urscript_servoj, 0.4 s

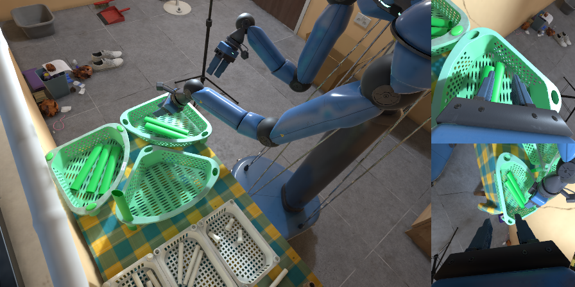R joints 23 -7 130 35 -104 37, 430 -228 211, 42 43 -80, 57 56 60, 50. L joints -32 23 70 -14 -55 -155, 637 -82 97, 62 -15 -77, -21 -98 2, 37. Torso joints 646. Base. Camera 457 650 922, -7 -58 -81, -99 -6 13
servoj([0.4016, -0.1281, 2.2757, 0.6165, -1.8208, 0.6455]) # right
rq_move(120) # right
servoj([-0.5619, 0.3993, 1.2156, -0.2476, -0.9593, -2.7109]) # left
rq_move(153) # left
set_torso([0.646])
set_base([0.000, 0.000, 0.0000])

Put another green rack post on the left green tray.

servoj([-0.5528, 0.3996, 1.1827, -0.2249, -0.9125, -2.7873]) # left
set_base([0.000, 0.000, 0.0001])
